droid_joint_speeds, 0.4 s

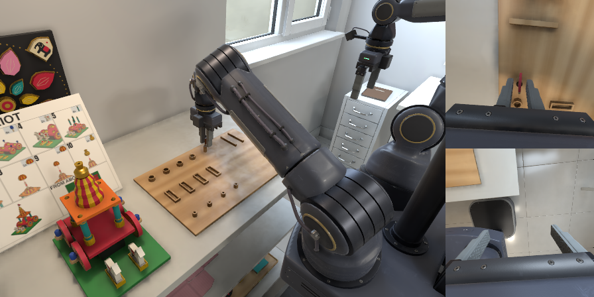R joints -5 -20 -10 121 -24 78 0, 251 -320 262, 0 0 -100, 0 -100 0, 110. L joints -12 68 13 57 -34 66 -55, 604 18 50, 0 0 -100, -100 0 0, 22. Torso joints 485. Base. Camera -23 580 600, 57 -59 -57, -71 -71 3

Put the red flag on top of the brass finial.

[0.00, 0.00, 0.00, 0.00, 0.00, 0.00, 0.00, 0.00, -0.01, 0.00, -0.01, -0.01, 0.00, 0.01, 0.02, 1.00, 0.000, 0.000, 0.000, 0.000]
